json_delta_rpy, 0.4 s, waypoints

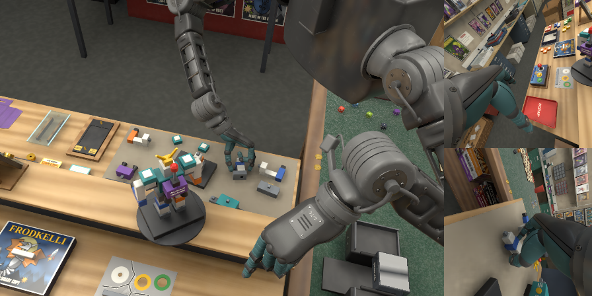R 220 -35 21, 21 50 -84, -92 39 0, 27, tips 15 18 124, 15 76 126, 6 43 74, -10 40 66. L 431 398 398, 0 0 -100, -100 0 0, 72, tips 15 12 123, 15 -105 124, 6 -43 75, -10 -40 67. Base. Camera 671 592 979, -34 -57 -75, -89 46 6

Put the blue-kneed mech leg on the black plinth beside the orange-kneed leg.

{"right": {"position": {"x": 0.5, "y": 0.0, "z": -4.3}, "rotation": {"roll": -0.1, "pitch": 0.0, "yaw": 0.0}, "grip": 0.23, "thumb": {"thumb_x": 0.0, "thumb_y": 5.0, "thumb_z": 0.0}, "index": {"index_x": 0.0, "index_y": -6.0, "index_z": 0.0}, "middle": {"middle_x": 0.0, "middle_y": 0.2, "middle_z": -0.6}, "ring": {"ring_x": 0.0, "ring_y": -0.2, "ring_z": -0.3}}, "left": {"position": {"x": 0.1, "y": -0.3, "z": -0.2}, "thumb": {"thumb_x": -0.1, "thumb_y": -0.3, "thumb_z": 0.1}, "index": {"index_x": 0.2, "index_y": -0.1, "index_z": 0.4}, "middle": {"middle_x": 0.1, "middle_y": 0.0, "middle_z": -0.7}, "ring": {"ring_x": -0.3, "ring_y": 0.1, "ring_z": 0.1}}}
